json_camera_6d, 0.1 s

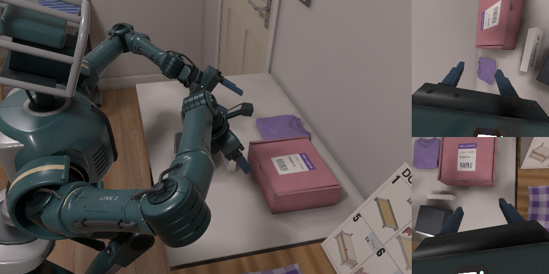R 78 52 968, 44 55 71, 45 55 -70, 81. L 78 -110 1184, 84 47 26, -53 65 54, 71. Base. Camera 830, 3 -79 -61
{"right": {"position": [0.078, 0.052, 0.968], "rotation": [0.778, -0.629, 0.011, 0.453, 0.549, -0.702], "gripper": 0.081}, "left": {"position": [0.078, -0.110, 1.184], "rotation": [-0.079, 0.596, -0.799, -0.531, 0.653, 0.540], "gripper": 0.071}, "base": [0.000, 0.000, 0.000]}

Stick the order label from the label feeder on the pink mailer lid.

{"right": {"position": [0.077, 0.051, 0.967], "rotation": [0.776, -0.630, 0.009, 0.453, 0.548, -0.703], "gripper": 0.081}, "left": {"position": [0.077, -0.111, 1.183], "rotation": [-0.079, 0.596, -0.799, -0.529, 0.654, 0.540], "gripper": 0.071}, "base": [-0.050, 0.000, -0.002]}
